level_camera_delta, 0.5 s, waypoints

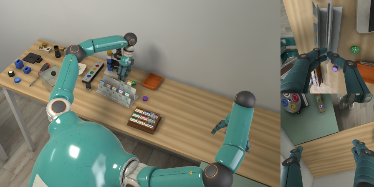R 377 1060 746, 0 100 0, -77 0 63, 126, tips 0 -75 146, 12 74 147, -12 74 147. L -85 1228 1274, -17 95 -27, 51 32 80, 0, tips 0 7 145, 12 -8 147, -12 -7 147. Base. Camera 2140, 1 73 69, 100 -1 0

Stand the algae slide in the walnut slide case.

R500500500 L503436488500500500501t500480489i500515493m500516492 B500500500
